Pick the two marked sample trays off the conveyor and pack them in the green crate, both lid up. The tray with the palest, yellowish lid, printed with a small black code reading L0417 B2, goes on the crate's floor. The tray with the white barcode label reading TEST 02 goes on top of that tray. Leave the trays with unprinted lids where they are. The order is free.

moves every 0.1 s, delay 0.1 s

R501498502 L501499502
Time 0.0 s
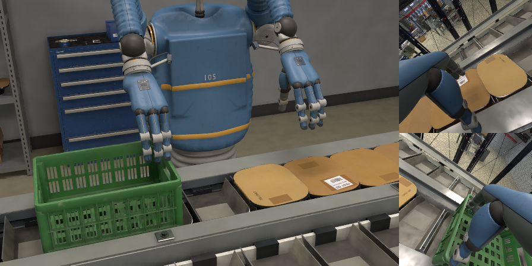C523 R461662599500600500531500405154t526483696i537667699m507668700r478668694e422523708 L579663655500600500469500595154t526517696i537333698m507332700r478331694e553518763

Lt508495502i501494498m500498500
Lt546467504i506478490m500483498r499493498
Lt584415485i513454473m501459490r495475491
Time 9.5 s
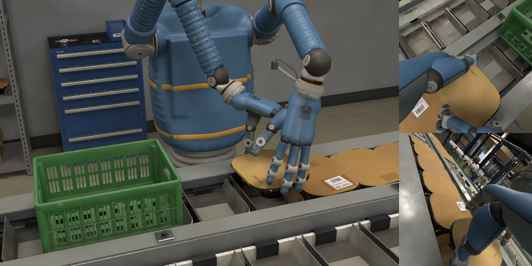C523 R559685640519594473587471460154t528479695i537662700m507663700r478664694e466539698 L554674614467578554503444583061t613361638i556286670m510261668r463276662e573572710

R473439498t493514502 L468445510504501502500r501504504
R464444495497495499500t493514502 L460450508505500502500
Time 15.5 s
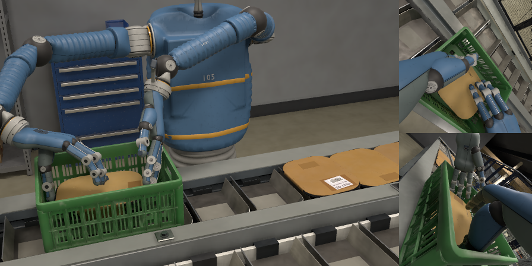C523 R400684572533591475594466498148t529489697i537662700m507663700r478664694e351606688 L431662589417539460446426540060t613361638i556286670m508264672r462275663e546588706

R493495503t500506501 L510496505m501508507
R493492503t499504500 L511494505m501507507
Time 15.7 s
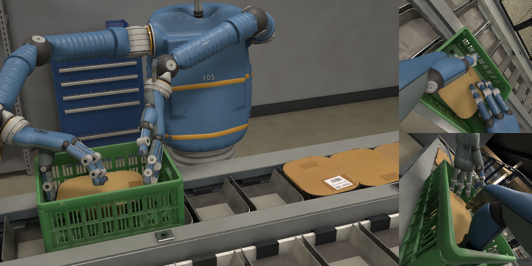C523 R400683572532591474594466497146t531491698i537662700m507663700r478664694e350606689 L432661589417538460447425539060t613361638i556286670m508263671r462276663e547588705

R494484503t497503500 L510486505r499498497
R496472503 L510475504m501508508
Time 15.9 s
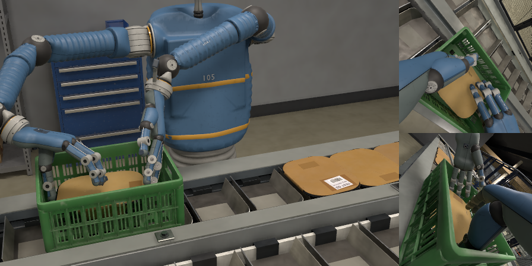C523 R400683572532591473594466496143t532494699i537662700m507663700r478664694e350605689 L432661589416537460448424539061t613361638i556286670m508262670r462277664e548588705

R502458507t494501500 L511461504m502509508r499496496
R512450513t493499499 L515450504r499495494e510497500
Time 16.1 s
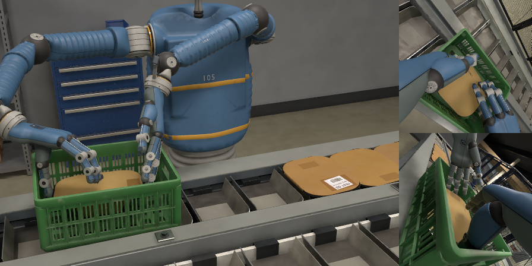C523 R397678570530591471594467493141t532496699i537662700m507663700r478664694e348604691 L431657589416535459449423539060t613361638i556286670m509263671r462278665e548586706

R514442512 L515439504500504501500m502505505r499495495
R509438505t498495499 L516437505500504502500m500495496r500497497
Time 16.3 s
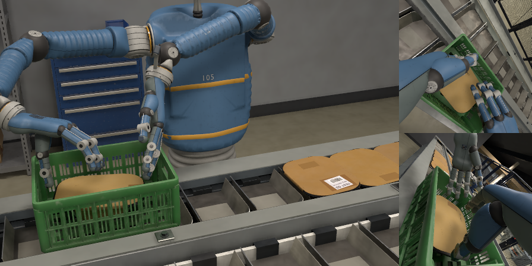C523 R400669573534590473593464497141t526495699i537662700m507663700r478664694e348602692 L433648590416536460449424540057t613361638i556286670m510270677r462274661e551582707

R514442506t500492499 L521440506499504504500m500492493r501501501
R526452511502499500500 L530450510m500494493r501503503e530488502
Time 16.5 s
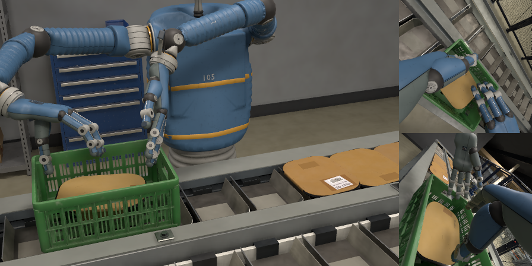C523 R402658573535590474593464498145t525492698i537662700m507663700r478664694e349598691 L436636590415534461450423540059t613361638i556286670m510266674r462272659e555578708

R541468518t501497500 L543466515500503502500e543489502
R555482524501500500500t501499500 L554481518500504500500m500499498e551494502
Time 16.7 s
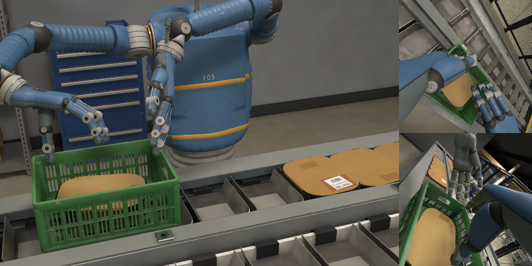C523 R406651574534591475593464498149t526487698i537662700m507663700r478663694e350594692 L441628592414533462452423541060t613361638i556286670m510262670r462275661e561573709

R560492528501501500500 L560492517501505498500i500496495e553501502
R561496530 L560498514502507497500e550509500
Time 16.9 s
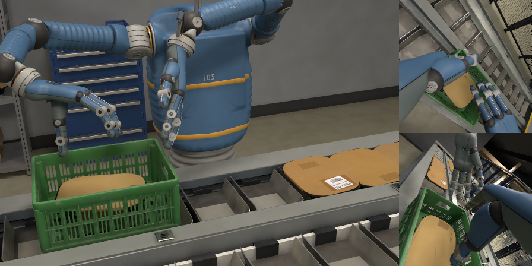C523 R416648579533591476594465497150t526487698i537662700m507663700r478664694e348592695 L451626596413533463452423542061t613361638i556286670m510262669r462275662e571569711

R559497532501502499500 L557499511503509495500e544516498
R558498534501502499500 L554501509503511494500e539520497
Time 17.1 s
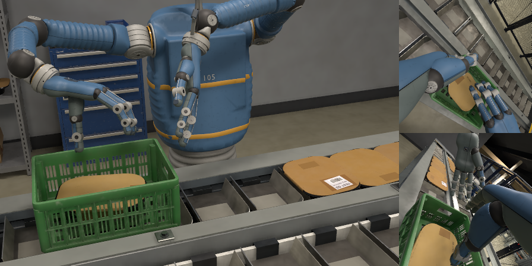C523 R427648584532592476594466495150t526487698i537662700m507663700r478664694e346590698 L462626598413535466452423543060t613361638i556287671m510262669r462275662e581568713

R556498536502503499500 L551501507503513492500e532524496
R556497537503503499500 L549502506503515492500
